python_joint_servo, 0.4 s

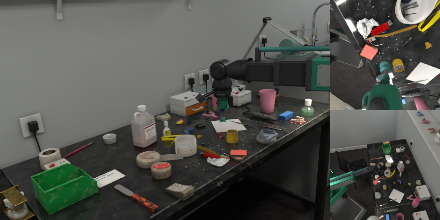R joints -58 89 72 72 0 -89 107, 377 532 125, 0 0 -100, 75 66 0, 40. Torso joints 592. Camera -683 634 519, 95 10 -30, 8 -99 -8
arm.servo_j([-1.019, 1.557, 0.072, 0.072, -0.003, -1.556, 1.869])
arm.gripper.move(0.040)
torso.move(0.592)

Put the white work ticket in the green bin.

arm.servo_j([-1.139, 1.558, 0.104, 0.104, -0.003, -1.557, 1.989])
